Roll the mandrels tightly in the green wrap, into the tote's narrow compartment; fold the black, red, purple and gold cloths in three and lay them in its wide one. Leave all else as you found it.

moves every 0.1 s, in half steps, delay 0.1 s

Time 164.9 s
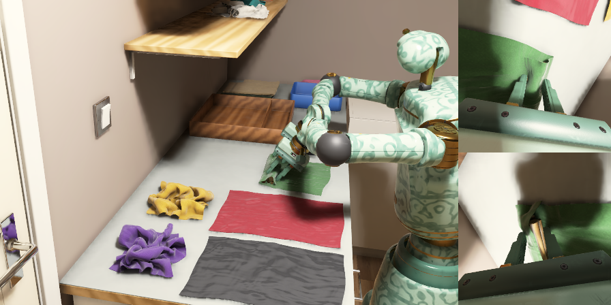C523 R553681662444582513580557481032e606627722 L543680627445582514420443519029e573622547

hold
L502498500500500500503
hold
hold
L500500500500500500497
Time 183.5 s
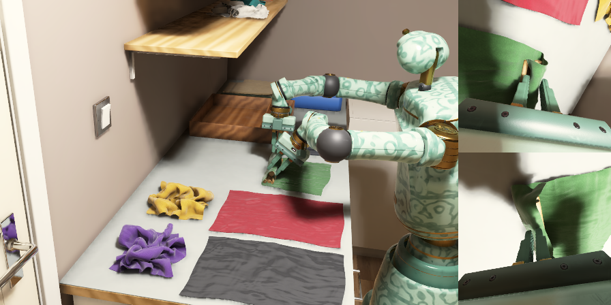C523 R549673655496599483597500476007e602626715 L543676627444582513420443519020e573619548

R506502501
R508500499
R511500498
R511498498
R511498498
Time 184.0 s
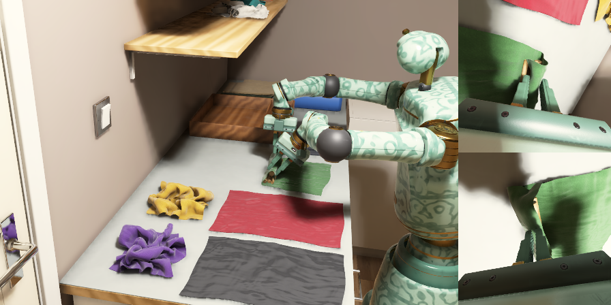C523 R551673655496598483597500476006e602626716 L543676627444582513420443519020e573619548

R512498498
R513500496
R511498498500500500497
R511498498
R509498497500500500508
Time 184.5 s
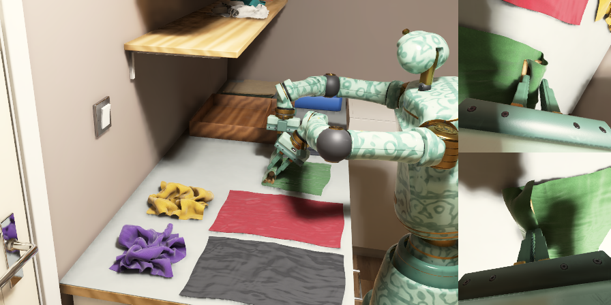C523 R553673655496599483597500476000e603626718 L543676627444582513420443519020e573619548

R507500497
hold
hold
R502498500
hold
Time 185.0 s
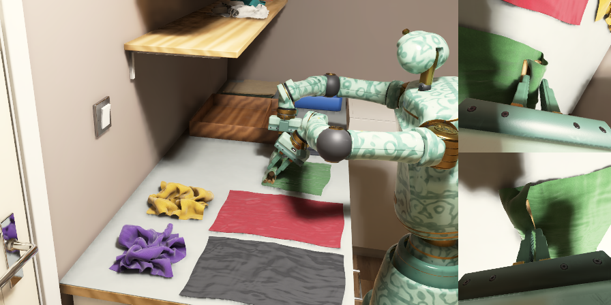C523 R555674654496599483597500476006e603626718 L543676627444582513420443519020e573619548

hold
hold
R500500500
R500502500
R500502500
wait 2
R500502500
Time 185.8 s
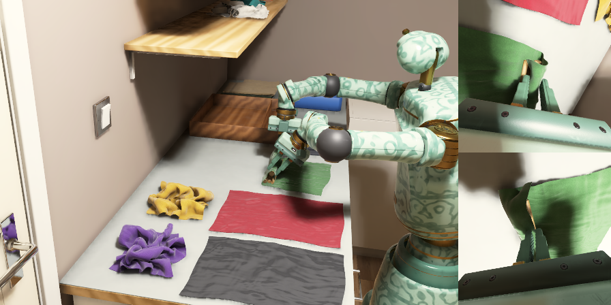C523 R554674654496599483597500476006e603626718 L543676627444582513420443519020e573619548

R502504500
R504504499 L502498500500500500492
R509504497
R511504498
R508506499 L500498500502500500500
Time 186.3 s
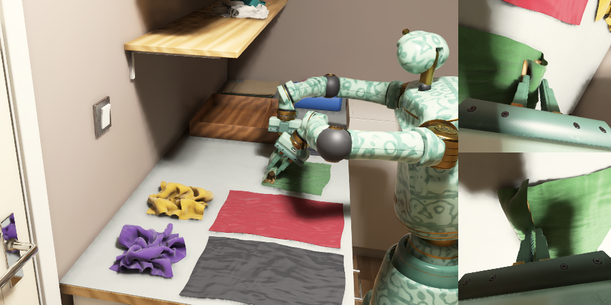C523 R555675654496599483597500476006e603627718 L543676627444582513420443520020e573619548

R506508499
R506508499
R504508501
R502508500
R500508500
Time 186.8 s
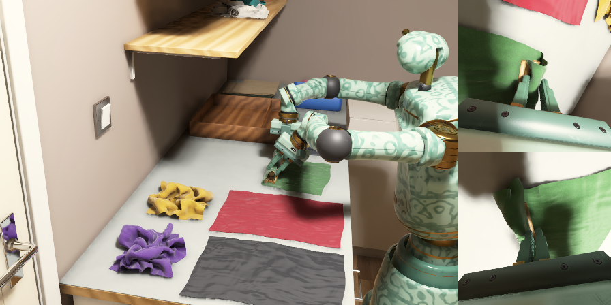C523 R557677654496599483597500476006e604628719 L543676627444582513420443519020e573619548

R500508498
R500508498
R502508500
R502508500
R500508500
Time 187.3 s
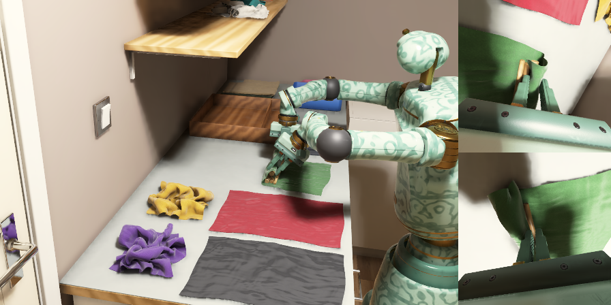C523 R557680654496599483597500476006e604630719 L543676627444582513420443519020e573619548

R500504500
hold
hold
hold
hold
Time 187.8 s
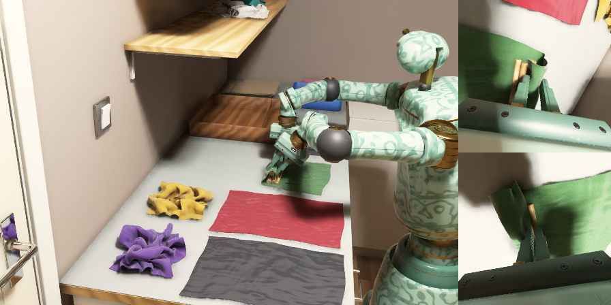C523 R556681654496599483597500476006e604630719 L543676627444582513420443519020e573619548

hold
R504496501
R506490501500500500503
R508486503
R505482505500500500506
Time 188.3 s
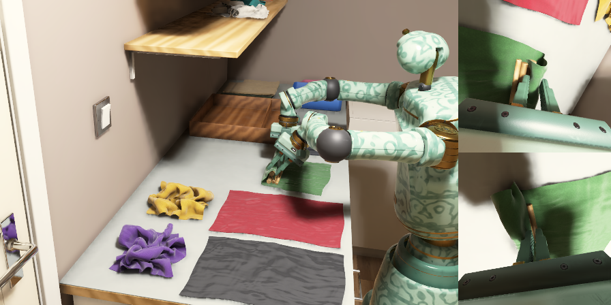C523 R557680654496599483597500476008e604630719 L543676627444582513420443519020e573620548

R503476507501498492500
R500470510503498484506
R496472513506496477500
R491478515507496471505
R487486516507498471500
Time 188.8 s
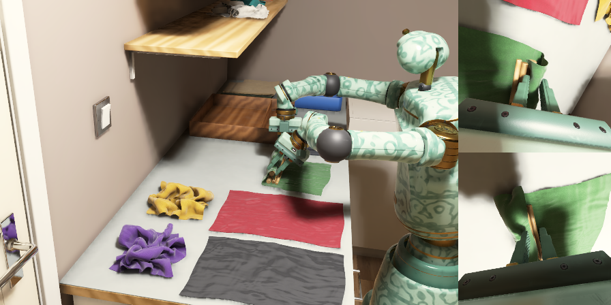C523 R557674656504599485597493477019e603625717 L543676627444582513420443519020e573620548

R483492515507498473505
R483496515504498476500
R484500514504500478500
R488506510502500478500
R493512507501500482500
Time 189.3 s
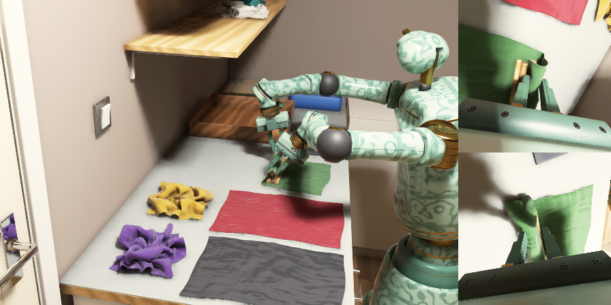C523 R553672661531595490592467479029e597621703 L543676627444582514420443519020e573620548

R497518506500500486500
R499520504500500490500
R502518500
R504512501
R506510499
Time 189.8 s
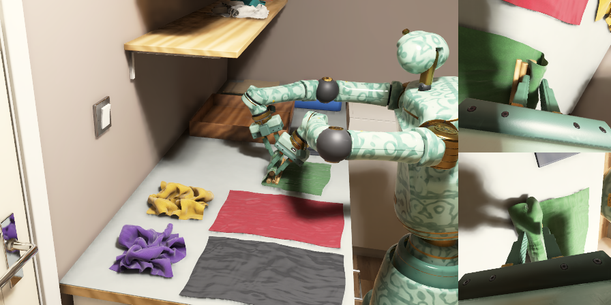C523 R551677662542590489587456479029e595624694 L543676627444582514420443519020e573620548

R506508499500500500500
R506506499
R504502499
R504500499
R502500498500500500497
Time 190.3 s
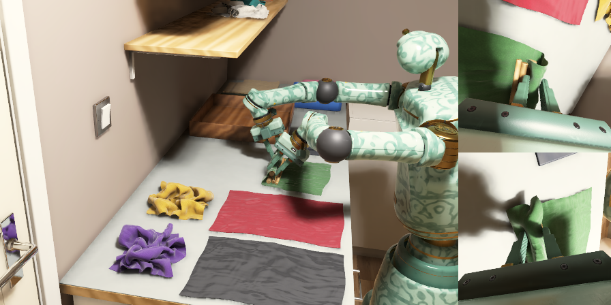C523 R552679662542590490587456479029e596626696 L543676627444582514420443519020e573620547

hold
hold
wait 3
R500498502
R498500502500500502506
R496500501503500509500
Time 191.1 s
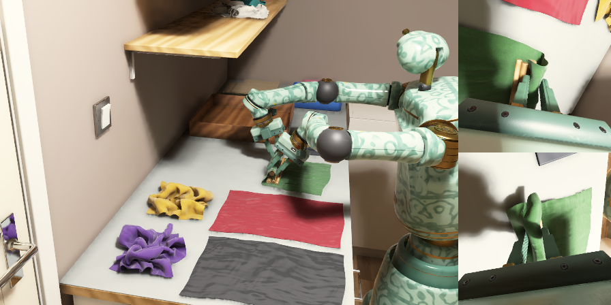C523 R552679662542590489587456479026e596626696 L543676627444582514420443519020e573620547

R494500501504500515507
R494498501505500519500
R493498503505500521506
R493500503505500521500
R494500501505500521504
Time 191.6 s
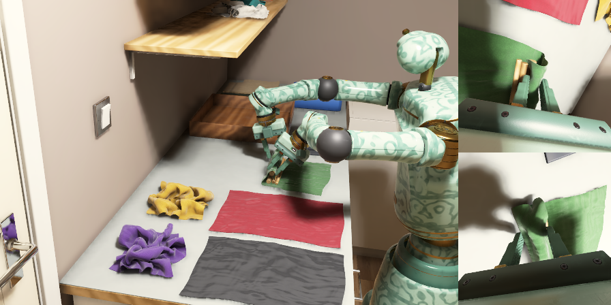C523 R550679662528596493593471478044e597625702 L543676627444582514420443519020e573620547

R494498501505500519500
R494496501503500519504
R496498501503500519500
R496498501505500521504
R496498501505500521500
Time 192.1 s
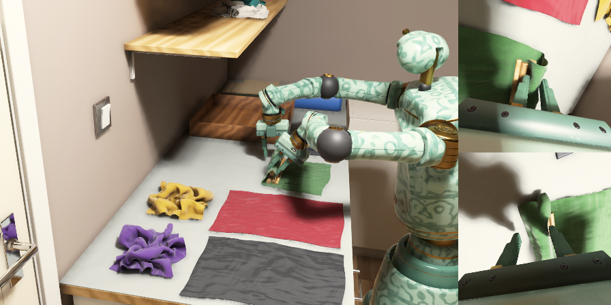C523 R549679663511599497597489477056e599625708 L543676627444582514420443519020e573620547

R496496501505500519500
R498500500
R500504500
R502506500500500500500
R502504500
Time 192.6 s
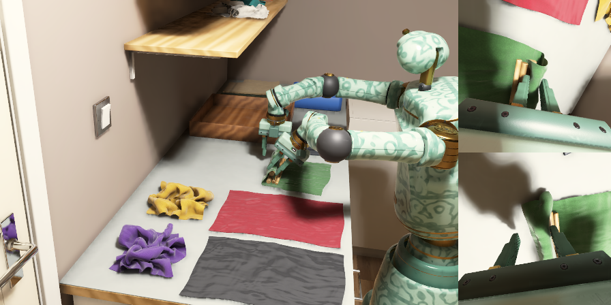C523 R548680663500600500597500477056e600625712 L543676627444582514420443519020e573620547

R502504500
R500504498
hold
hold
R502498500
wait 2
R504496501500500500503
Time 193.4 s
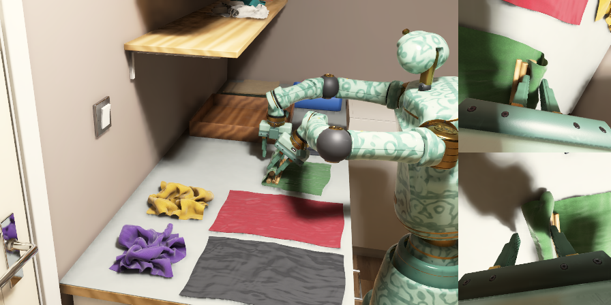C523 R548681663500600500597500477056e600626712 L543676627444582514420443519020e573620547

R506494499
R504494499499502494500
R502492498498502488500
R502490500496500485500
R502490500496500485497
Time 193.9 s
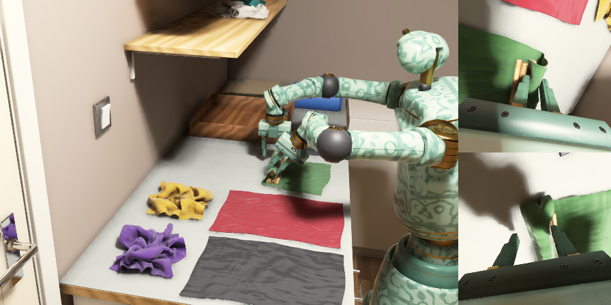C523 R549680663505600499597495476059e600625711 L543676627444582514420443519020e573620547

R502490500496500485500
R502490500496500485497
R500494500497500483500
R498498500495500483497
R498502500495500483500
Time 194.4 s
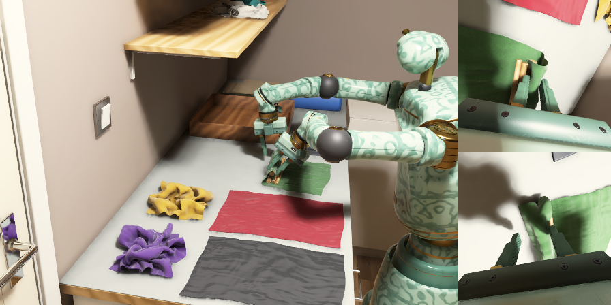C523 R548677663519598496595481476053e598624705 L543676627444582514420443519020e573620547

R498502502497500483500
R500502500498500489500
R504504499
R506506499
R506506499500500500497
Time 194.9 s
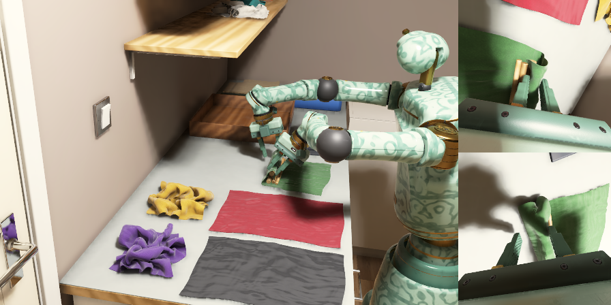C523 R548678663530595492592469477050e596625699 L543676627444582514420443519020e573620548

R504504499
R504504499500500500496
R506502499
R506498499502500500494
R506496499
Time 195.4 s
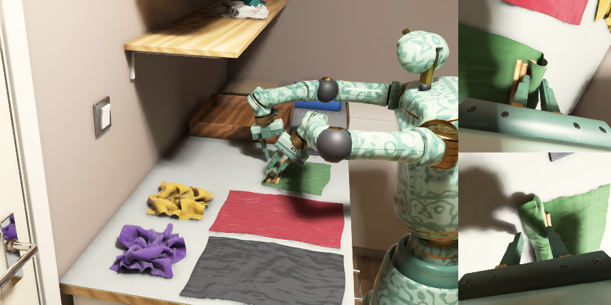C523 R549680663530595492592469477037e597626700 L543676627444582513420443519020e573620548

R506496499500500500494
R508496499
R509496497500500502494
R509496497
R506496499500500500494
